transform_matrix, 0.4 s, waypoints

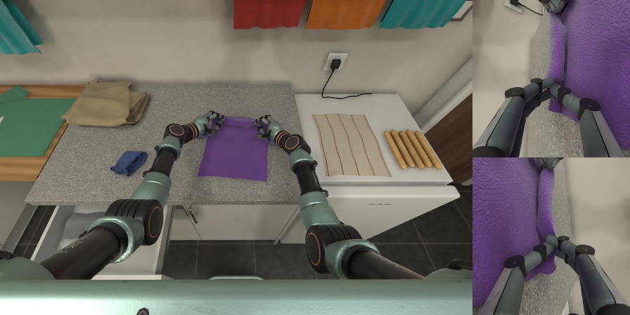R 716 -94 189, 81 43 -39, 46 -5 89, 0, tips 0 -4 145, 12 -1 145, -12 11 148. L 733 66 191, 70 -59 -39, -45 5 -89, 0, tips 0 7 145, 12 -3 146, -12 -6 147. Base. Head 0 56. Camera 125 0 829, 55 0 -83, 0 -100 0
right matrix: -0.362 0.458 0.812 0.716 0.901 -0.051 0.431 -0.094 0.239 0.887 -0.395 0.189; gripper: 0.000; thumb: 0.000 -0.004 0.145; index: 0.012 -0.001 0.145; middle: -0.012 0.011 0.148
left matrix: -0.548 -0.455 0.703 0.733 -0.804 0.052 -0.593 0.066 0.233 -0.889 -0.394 0.191; gripper: 0.000; thumb: 0.000 0.007 0.145; index: 0.012 -0.003 0.146; middle: -0.012 -0.006 0.147
base: 0.000 0.000 0.000
head: 0.000 0.980

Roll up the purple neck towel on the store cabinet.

right matrix: -0.347 0.511 0.786 0.709 0.900 -0.053 0.432 -0.093 0.263 0.858 -0.442 0.187; thumb: 0.000 0.009 0.138; index: 0.012 -0.008 0.141; middle: -0.012 -0.003 0.141
left matrix: -0.532 -0.508 0.678 0.726 -0.805 0.054 -0.591 0.066 0.264 -0.860 -0.438 0.189; thumb: 0.000 -0.008 0.137; index: 0.012 0.006 0.141; middle: -0.012 0.007 0.141
